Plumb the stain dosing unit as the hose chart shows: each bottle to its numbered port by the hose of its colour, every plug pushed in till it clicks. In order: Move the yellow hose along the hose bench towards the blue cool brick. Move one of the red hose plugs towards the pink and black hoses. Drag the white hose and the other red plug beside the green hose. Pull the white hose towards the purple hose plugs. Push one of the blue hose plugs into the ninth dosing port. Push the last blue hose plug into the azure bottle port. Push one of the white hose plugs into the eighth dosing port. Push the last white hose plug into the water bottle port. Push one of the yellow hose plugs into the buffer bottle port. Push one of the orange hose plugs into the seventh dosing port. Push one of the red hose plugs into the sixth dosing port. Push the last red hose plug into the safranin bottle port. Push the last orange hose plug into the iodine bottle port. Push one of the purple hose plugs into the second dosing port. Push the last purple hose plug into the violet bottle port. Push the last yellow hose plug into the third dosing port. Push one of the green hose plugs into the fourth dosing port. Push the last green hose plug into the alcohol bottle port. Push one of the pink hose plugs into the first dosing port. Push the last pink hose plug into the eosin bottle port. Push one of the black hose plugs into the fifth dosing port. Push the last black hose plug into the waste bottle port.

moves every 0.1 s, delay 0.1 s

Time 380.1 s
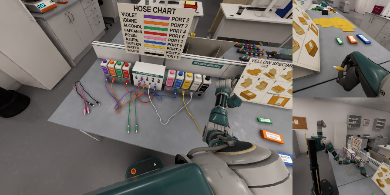C556 R650660346534589530564502423001t518535606i518558607m507544563r490542557l478541551e575618279 E485556

R454491493497494503500e485516483
R437489491496493504500t501507497i502492496e479519480
R434488492495492504500t501509496i502491495r500501500e478516483
R433489492495492505500t501510495i502489494e477514486
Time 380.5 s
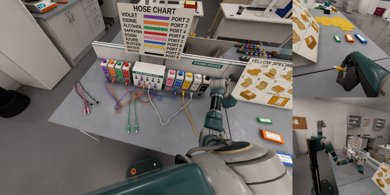C556 R635657345529591529568501427002t518535606i518558607m507545562r489542556l478542551e570624273 E485556

R433488492495492505500t501512494i502488493e477512488
R433488492495492505500t502514493i503487492e472512492
R432488492495492504500t502515492i503486491e463511496
R432489494496492504500
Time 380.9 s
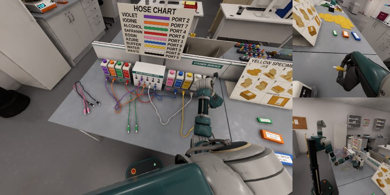C556 R608653342520594526576501435001t517535605i519557607m507545562r490543556l478542551e560629268 E485556

R432489497496492504500t502516491i503484491e461506500
R433489500498492504500e454505503
R433489505500492504500e447502504
R433490509503492503500e452499503
